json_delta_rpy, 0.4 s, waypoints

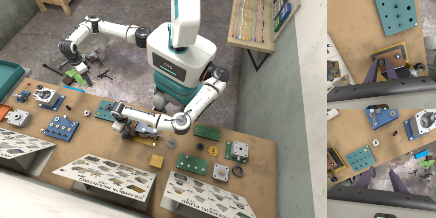R 399 -400 213, 0 0 -100, -22 -98 0, 60. L 465 -61 72, 0 0 -100, -98 -18 0, 26. Base. Camera 674 333 1090, -39 -26 -88, -59 81 2

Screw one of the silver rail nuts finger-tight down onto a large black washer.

{"right": {"position": {"x": -0.3, "y": -0.3, "z": -0.5}}, "left": {"position": {"x": 0.1, "y": 0.1, "z": 0.5}, "rotation": {"roll": -0.1, "pitch": -0.1, "yaw": 54.1}}}
